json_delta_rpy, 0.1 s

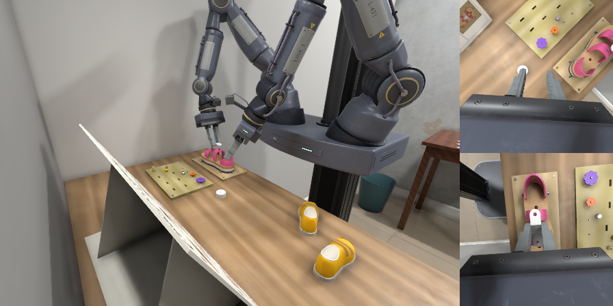R 307 -274 881, -2 39 -92, 100 3 0, 17. L 379 -78 915, 33 -38 -86, -75 -67 0, 35. Base. Camera 767 447 1173, -55 -75 -37, -81 59 2

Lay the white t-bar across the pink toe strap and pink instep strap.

{"right": {"position": {"x": -0.1, "y": -0.3, "z": -4.0}, "grip": 0.00}}
